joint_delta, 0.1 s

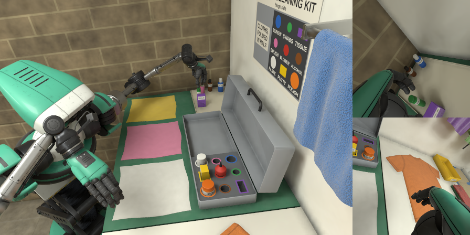R joints 122 40 -57 121 -103 112 -108, 488 -92 173, 0 0 -100, 100 0 0, 96, tips 15 -12 123, 21 106 124, 4 106 125, -13 107 122, -28 104 102. L joints 113 103 -60 96 52 -114 71, 361 676 137, 0 -1 -100, 12 -99 1, 47, tips 14 -15 125, 23 -78 125, 6 -78 126, -10 -40 66, -21 -39 60. Torso joints 66. Base. Camera 967 -340 707, -52 66 -55, 82 56 -10

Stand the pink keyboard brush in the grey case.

L482500507428460508503499t500501500i500500500l500500499 B500500500
